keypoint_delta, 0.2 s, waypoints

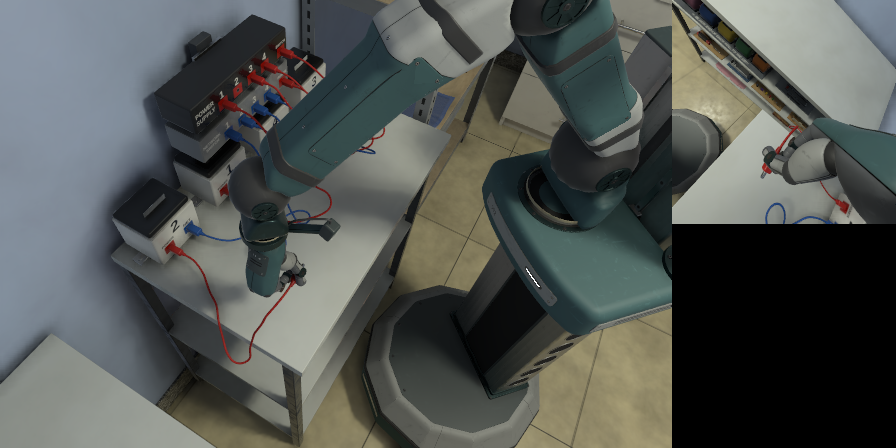R -43 682 375, 31 81 50, -45 59 -67, 0, tips 44 53 114, 20 46 120, 6 40 64. Base. Camera 841, 4 82 56, 100 -5 0

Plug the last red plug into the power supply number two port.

R550438525393498525414498520t482503502i500494497m500500500 B500500499
